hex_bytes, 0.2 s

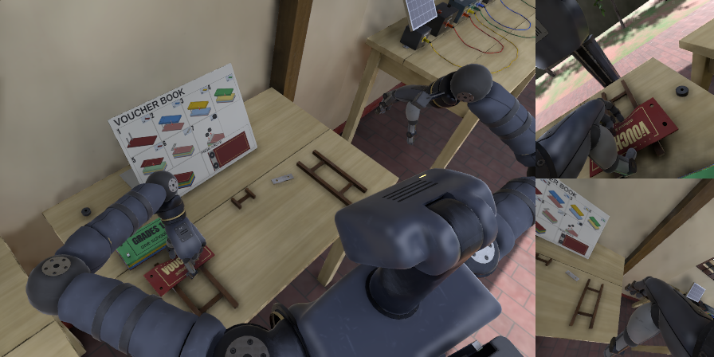R 377 616 697, 0 100 0, -47 0 88, 96, tips 15 -12 123, 21 106 124, 4 106 125, -13 107 122, -28 104 102. L -132 904 433, -11 99 -9, -70 -1 71, 34, tips 15 -13 116, 15 -81 116, 6 -44 65, -9 -41 58, -21 -40 52. Base. Camera 928, 8 77 63, 100 -10 0

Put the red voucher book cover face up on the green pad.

80080080080080080000080080080080080080080080080080080080080080080080E8027AF800800800CC18008008008008008008007F37F57F47FD7FD800800800800800800
